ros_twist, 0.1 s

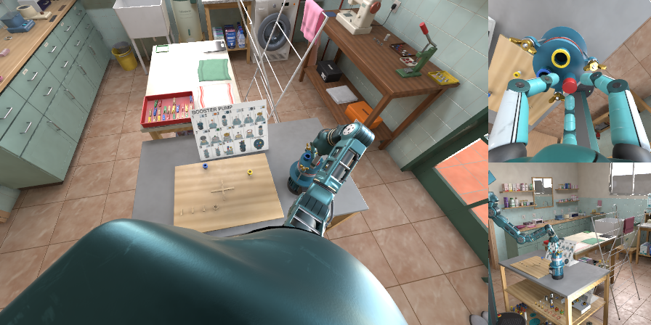R 604 28 295, 0 0 -100, -59 -81 0, 41, tips 0 -29 152, 25 14 152, -26 15 153. Base. Head 34 57. Camera 87 39 934, 45 31 -84, 56 -83 0

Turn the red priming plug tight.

twist: {linear: {x: -0.001, y: -0.003, z: -0.009}, angular: {x: 0.00, y: 0.00, z: 0.00}}
gripper: {position: 0.036}
thumb: {thumb_x: 0.000, thumb_y: 0.052, thumb_z: 0.000}
index: {index_x: -0.049, index_y: -0.022, index_z: 0.000}
middle: {middle_x: 0.036, middle_y: -0.022, middle_z: 0.008}
cmd_vel: {linear: {x: 0.000, y: 0.000}, angular: {z: 0.00}}
head: {pan: 0.00, tilt: 0.00}
